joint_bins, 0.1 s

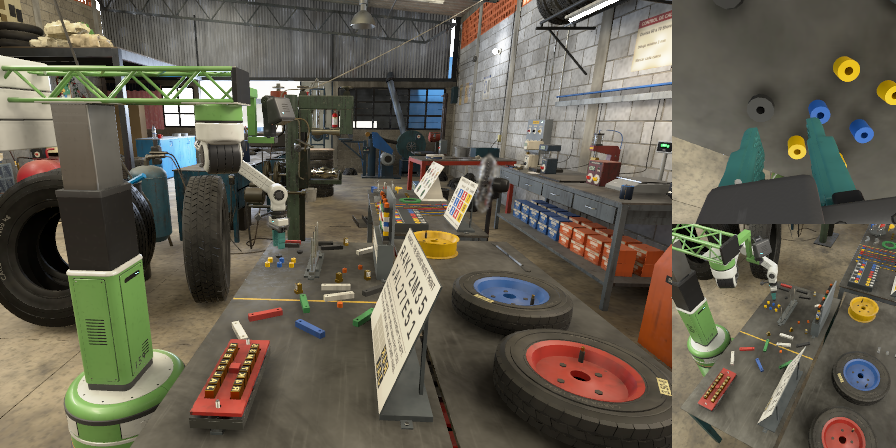R joints -120 96 128 102 -88 -52 -18, 423 398 68, 0 0 -100, 60 -80 0, 38. Torso joints 502. Base. Camera 749 -1230 588, -5 97 -25, 100 5 1

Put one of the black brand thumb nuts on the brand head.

128 126 128 124 127 128 132 102 128 128 128 128
